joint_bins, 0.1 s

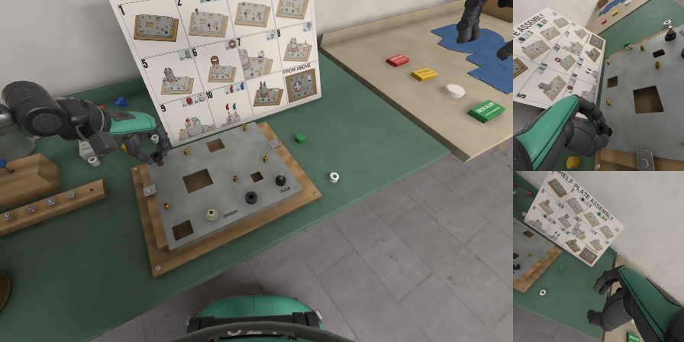R joints 71 81 -27 116 92 -90 14, 436 -324 339, -1 -3 -100, 94 34 -2, 36, tips 15 21 125, 24 72 125, 7 72 125, -10 40 66, -21 39 59. L joints 76 77 -80 121 73 -47 12, 468 219 79, 0 0 -100, -81 59 0, 18, tips 16 -29 124, 24 -62 125, 7 -61 125, -10 -43 56, -22 -42 51. Torso joints 231. Base. Head -2 47. Camera 138 -3 471, 58 -2 -82, -4 -100 0

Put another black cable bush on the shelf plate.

128 128 128 128 128 128 128 95 128 128 128 128 128 128 128 128 128 128 128 128 128 128 128 128 126 127 132 114 125 136 8 128 128 128 128 128 128 128 128 128 128 128 128 128 128 128 128 128 128 128 128 128
